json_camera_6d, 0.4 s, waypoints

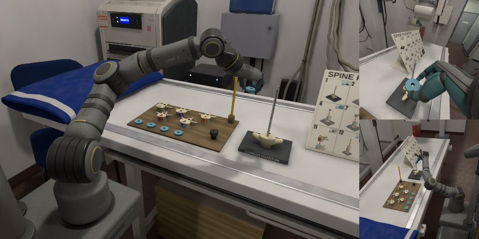R 231 -100 775, 23 50 83, 90 22 -38, 19, tips 14 16 104, 13 57 105, 5 38 53. Base. Camera 515, 1 -88 -47
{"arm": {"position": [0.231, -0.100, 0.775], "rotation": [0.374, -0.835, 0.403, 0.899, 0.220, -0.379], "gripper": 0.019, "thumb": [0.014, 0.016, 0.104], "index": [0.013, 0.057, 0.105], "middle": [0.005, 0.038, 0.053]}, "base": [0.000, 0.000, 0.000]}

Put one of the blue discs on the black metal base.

{"arm": {"position": [0.305, -0.125, 0.755], "rotation": [0.389, -0.835, 0.388, 0.886, 0.224, -0.406], "gripper": 0.004, "thumb": [0.015, 0.028, 0.102], "index": [0.015, 0.045, 0.102], "middle": [0.005, 0.038, 0.054]}, "base": [0.000, 0.000, 0.000]}
